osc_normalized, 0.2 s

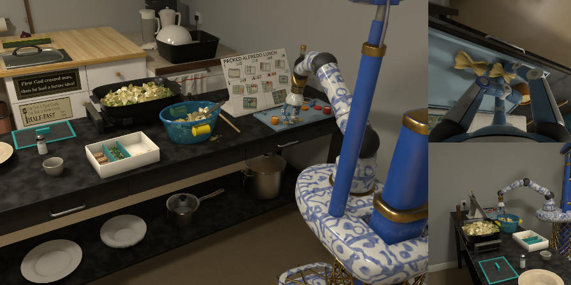R 631 -79 853, -1 9 -100, -5 100 9, 28, tips 0 29 102, 16 9 146, -17 10 147. Base. Camera -831 864 1690, 81 -30 -50, -34 -94 2

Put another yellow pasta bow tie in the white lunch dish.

[0.000, 0.000, 0.000, 0.000, 0.000, 0.000, 0.65, 0.000, 0.000, 0.000, -0.011, -0.007, 0.001, 0.009, -0.004, -0.001, 0.000, 0.000, 0.000]
